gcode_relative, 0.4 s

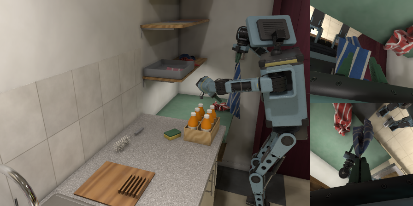R 300 -111 1278, 15 1 -99, -86 49 -13, 2. L 405 -95 955, -67 -31 -67, 42 -91 0, 39. Base. Camera 99 1811 1659, 39 -85 -36, -91 -41 -2

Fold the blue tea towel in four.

T1 G91 G1 X-0.7 Y4.8 Z-0.2 A1.9 B-0.5 C0.5 S4.4
T2 G91 G1 X0.3 Y5.1 Z0.0 A0.0 B0.0 C0.5 S39.2
